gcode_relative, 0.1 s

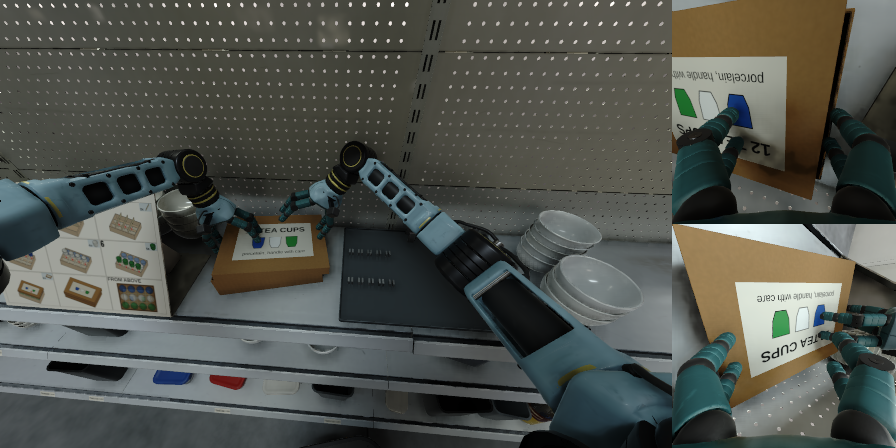R 592 9 125, -1 64 -77, 1 77 64, 100, tips 19 -59 131, 19 58 131, -19 58 131, -19 -57 131. L 590 187 89, -1 -21 -98, 0 98 -21, 95, tips 18 56 132, 19 -55 132, -19 -55 132, -19 54 132. Base. Head -8 42. Camera 138 -12 524, 73 -11 -67, -15 -99 0

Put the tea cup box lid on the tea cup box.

T1 G91 G1 X0.0 Y-7.4 Z-0.1 A1.5 B0.1 C0.0 S100.3
T2 G91 G1 X-0.2 Y1.1 Z1.4 A1.1 B0.1 C0.0 S96.4
T2 M100 (index) 0.0 -1.0 -1.1
